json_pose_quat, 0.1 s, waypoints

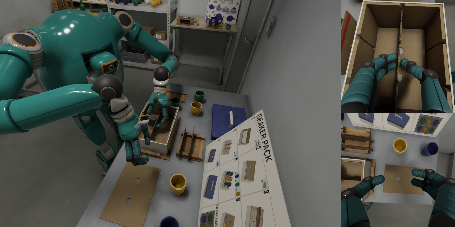R 560 -217 184, 37 9 -93, 47 -88 10, 53, tips 0 -36 133, 12 35 134, -12 35 134. L 434 -1 58, 24 -52 -82, -93 -36 -4, 8, tips 0 14 145, 12 -11 146, -12 -11 146. Base. Camera 792 -452 645, -39 63 -67, 83 55 3
{"right": {"position": [0.560, -0.217, 0.184], "rotation": [0.003, 0.950, 0.246, 0.193], "gripper": 0.053, "thumb": [0.000, -0.036, 0.133], "index": [0.012, 0.035, 0.134], "middle": [-0.012, 0.035, 0.134]}, "left": {"position": [0.434, -0.001, 0.058], "rotation": [0.153, 0.783, -0.544, 0.259], "gripper": 0.008, "thumb": [0.000, 0.014, 0.145], "index": [0.012, -0.011, 0.146], "middle": [-0.012, -0.011, 0.146]}, "base": [0.000, 0.000, 0.000]}

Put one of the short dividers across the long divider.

{"right": {"rotation": [0.002, 0.950, 0.243, 0.194], "thumb": [0.000, -0.035, 0.131], "index": [0.012, 0.033, 0.133]}, "left": {"gripper": 0.013, "thumb": [0.000, 0.016, 0.145], "index": [0.012, -0.014, 0.146], "middle": [-0.012, -0.014, 0.146]}, "base": [0.000, 0.000, -0.001]}
